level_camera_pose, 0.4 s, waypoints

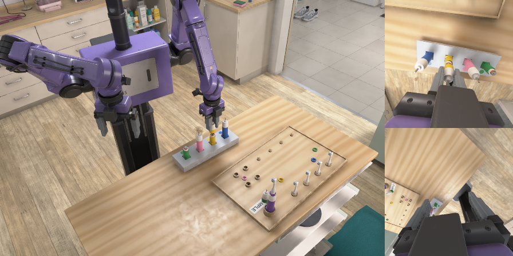R -255 638 734, 0 100 0, -99 0 13, 94. L 40 871 1018, 0 100 0, -82 0 -57, 25. Base. Camera 1004, -3 65 76, 100 5 0
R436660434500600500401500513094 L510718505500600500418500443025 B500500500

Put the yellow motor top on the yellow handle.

R437660434500600500401500512094 L510718504500600500419500442000
